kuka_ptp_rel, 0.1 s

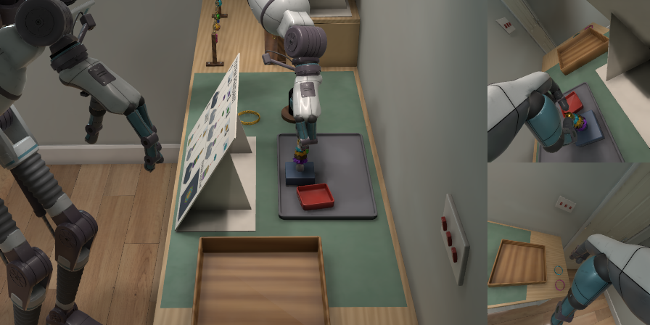R joints 104 58 -46 108 -113 96 -141, 729 -328 421, 0 0 -100, 100 0 0, 119, tips 21 -14 152, 30 130 154, 6 130 155. L joints 125 55 -114 92 111 -39 -27, 787 266 114, 1 1 -100, -60 80 0, 7, tips 24 -38 133, 26 -78 135, 9 -54 93. Torso joints 449. Base. Camera 1518 -1173 1150, -44 70 -56, 85 52 -2

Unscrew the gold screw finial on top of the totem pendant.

R: PTP_REL {A1 -0.04, A2 -0.04, A3 -0.04, A4 0.04, A5 -0.05, A6 0.01, A7 0.06}
L: PTP_REL {A1 -2.14, A2 -1.12, A3 2.84, A4 -3.01, A5 3.90, A6 -5.15, A7 -10.35}
